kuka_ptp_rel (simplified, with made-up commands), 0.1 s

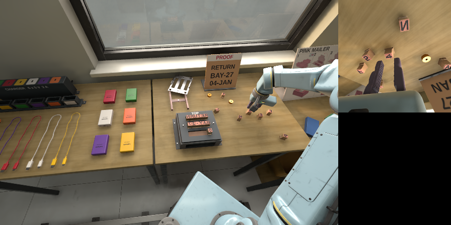R joints -2 44 25 91 -38 58 3, 597 170 59, 1 0 -100, -29 96 0, 25. Torso joints 502. Base. Camera -4 229 628, 45 35 -82, 62 -78 0

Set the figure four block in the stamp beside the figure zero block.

PTP_REL {A1 -0.13, A2 0.56, A3 -0.35, A4 0.06, A5 0.08, A6 -0.75, A7 0.71}
